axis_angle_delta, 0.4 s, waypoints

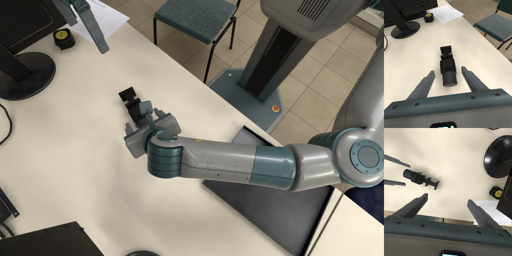R 629 -356 251, 0 0 -100, 0 -100 0, 128. L 674 -130 101, -18 -67 -72, -97 26 0, 86. Camera 750 116 633, -28 -20 -94, -67 74 4

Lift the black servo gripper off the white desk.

right position: 0.0 0.0 0.0; rotation: -0.69 -0.72 -0.05 0.1
left position: -1.0 -3.9 -5.8
